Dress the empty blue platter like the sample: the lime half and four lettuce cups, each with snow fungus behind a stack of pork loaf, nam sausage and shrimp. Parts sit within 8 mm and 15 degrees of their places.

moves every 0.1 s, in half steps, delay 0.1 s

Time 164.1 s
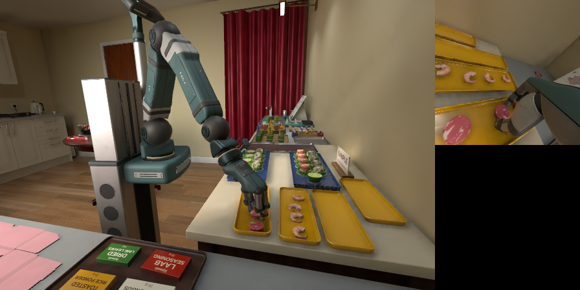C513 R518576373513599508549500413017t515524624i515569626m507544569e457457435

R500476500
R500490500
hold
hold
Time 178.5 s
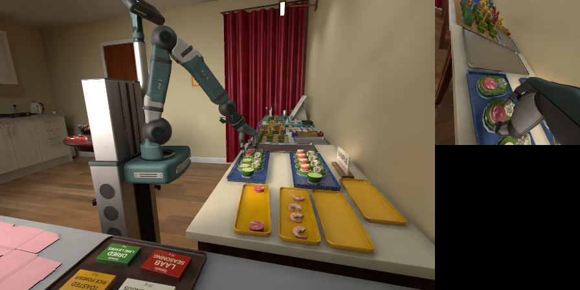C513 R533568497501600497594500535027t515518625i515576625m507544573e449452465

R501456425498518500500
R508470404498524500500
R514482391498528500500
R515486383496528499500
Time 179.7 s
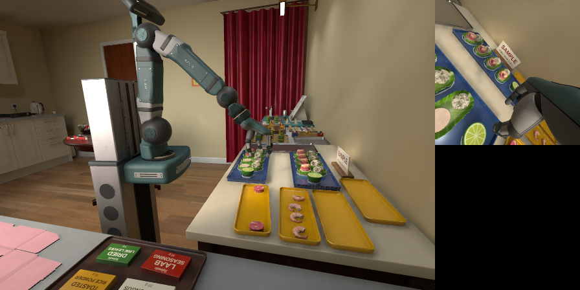C513 R533557436499600494598500481028t515517625i515576625m507544574e437450460

R456508381496530501500
R451510386496528501500
R453512386496528503500
R461516382496528503500
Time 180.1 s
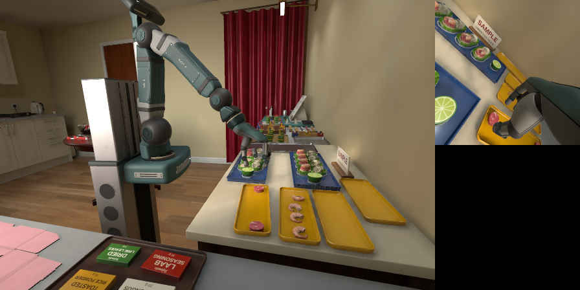C513 R524559414497600492592500461028t515517625i515576625m507544574e438450459

R468516379496526503500
R474518378496524501500
R476518380496522501500
R478520380496520503500
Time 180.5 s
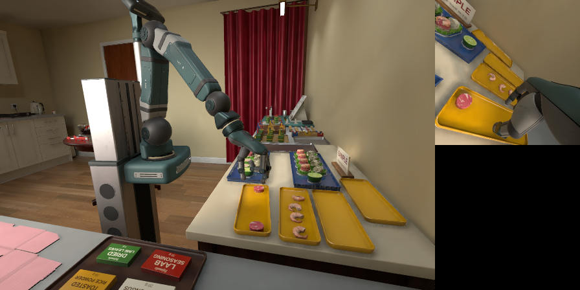C513 R519562391494599492584500445028t515517625i515576625m507544574e445451453

R481522382496518503500
R482524387496516503500
R482528406496514501500
R485530427498510500500
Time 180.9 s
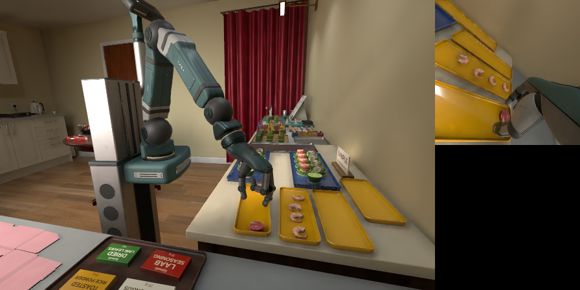C513 R516566369492599491576501435028t515517625i515576625m507544574e453454441

R489526453498506500500
R495514477
hold
hold
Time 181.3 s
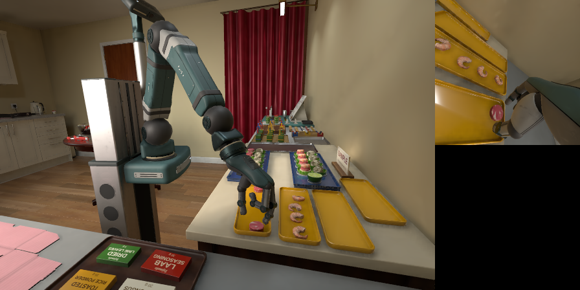C513 R515570361491599491574500432028t515517625i515576625m507544574e456457434

R499512496
R501522496
R498526498
R494524503
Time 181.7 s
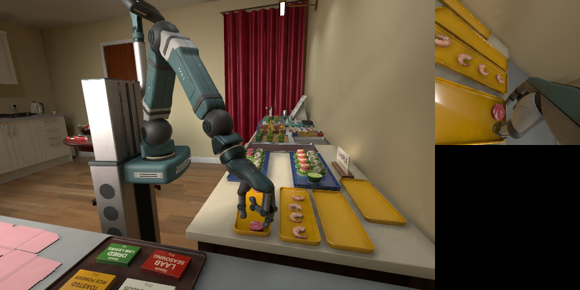C513 R515573360491599490574500432028t515517625i515576625m507544574e457458432

R493516505
R497508505
R498504502
hold
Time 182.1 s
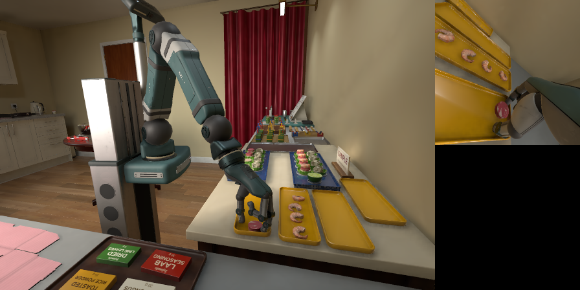C513 R514576361491599490574500432028t515517625i515576625m507544574e458459431

hold
Rt500506500i500495500
hold
Rt500506500i500495500
Rt500505500i500495500
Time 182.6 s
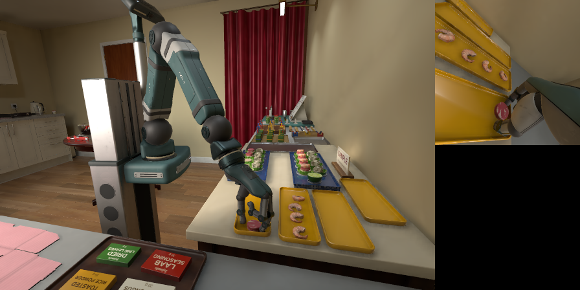C513 R514576361491599490574500432021t515522625i515572625m507544574e458459431

Rt500505500i500495500
Rt500505500i500494500
Rt500502499i500497499
Rt501504499i501496499m500500498
Rm500500497
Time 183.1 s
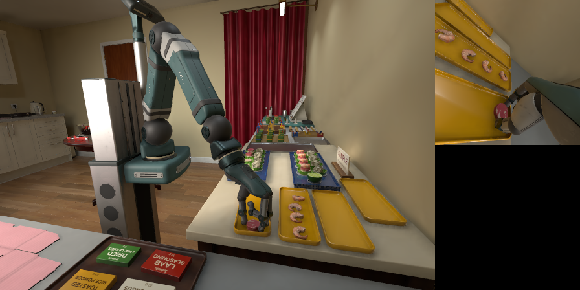C513 R514576361491599490574500432017t515525625i515570626m507544574e458459431

Rt501506499i501494499
Ri500494499m500500497
hold
hold
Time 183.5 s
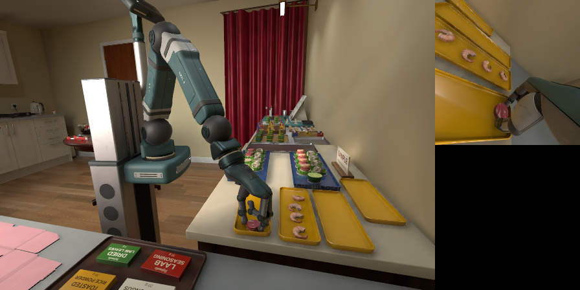C513 R514576361491599490574500432016t515525624i515569625m507544571e458459431

R500484500
R500466500
R500450500
R498450500
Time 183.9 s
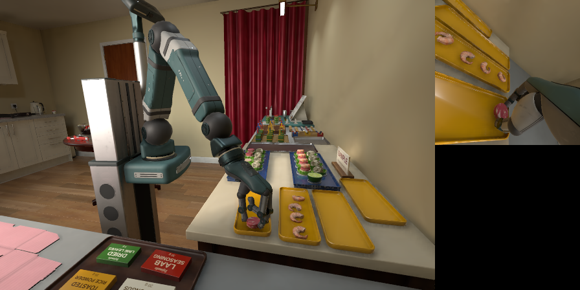C513 R514573361491599490574500432016t515525624i515569625m507544569e457458432

R500468500
R500486500
hold
R500500498
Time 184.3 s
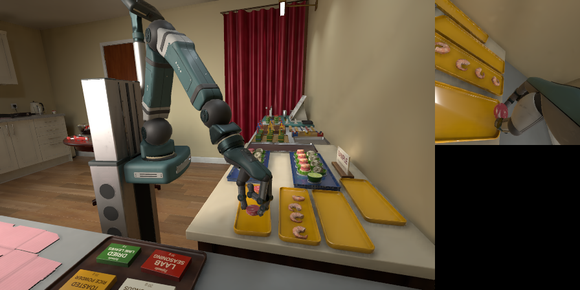C513 R514566361491599490574500432016t515525624i515569625m507544569e454456436

hold
hold
B496500504
B485500514
B470499527
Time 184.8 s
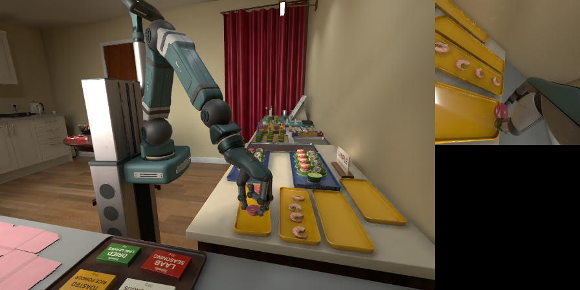C513 R515566362491599490575500433016t515525624i515569625m507544569e453456437

R496498503t499505499m500500499 B455499535
B445499541
B440498548
R500498502 B440498552
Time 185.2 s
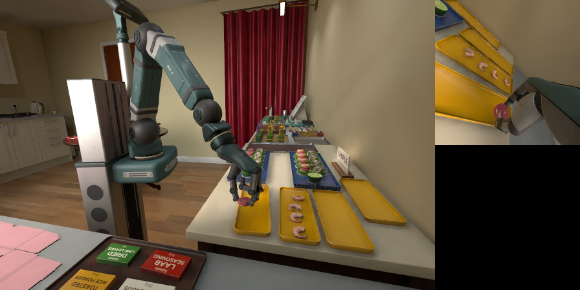C513 R507566376492599489582500443016t514525624i515569625m507544568e435456443

B445499548
B455499539
B469500529
R502502500 B485501514
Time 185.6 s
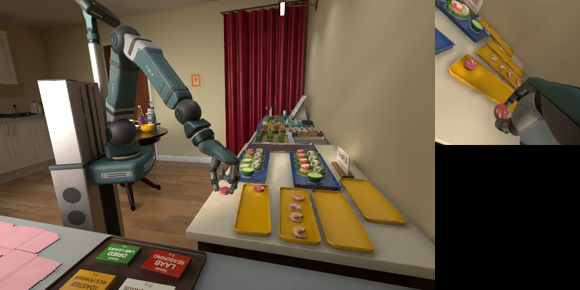C513 R497566391494599488589500455016t514525624i515569625m507544568e418456447

R502502498
hold
hold
hold
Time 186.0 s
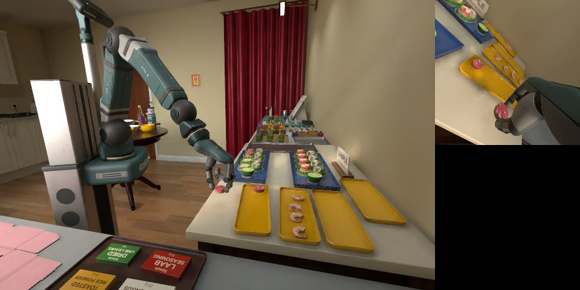C513 R496566391494599488590500455016t514525624i515569625m507544568e417456447

hold
hold
hold
hold
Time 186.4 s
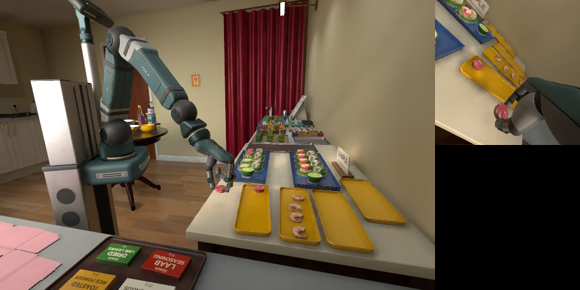C513 R496566391494599488590500456016t514525624i515569625m507544568e417456447

R507496521500496500500 B500500500
R517490544500490500500
R527484571500484500500
R533480588500480500500
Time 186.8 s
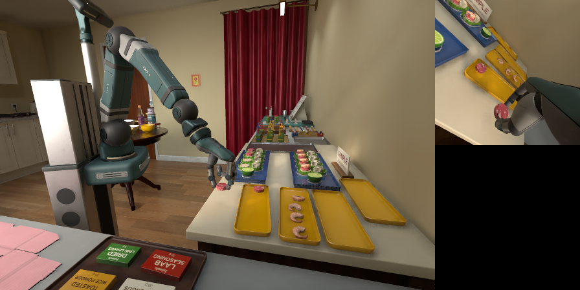C513 R497565396494599488591500459016t514525624i515569625m507544568e417456448

R537480600500476500500
R540480605500474500500
R540484609502474500500
R540484611502474500500
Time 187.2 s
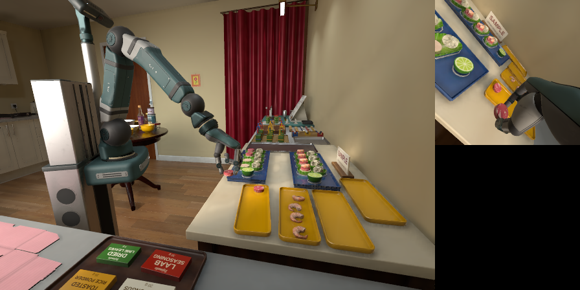C513 R504561414496599487597500474016t514525624i515569625m507544568e415454455

R540488611502474500500
R542492611502474500500
R542498611502474500500
R543502613502474500500
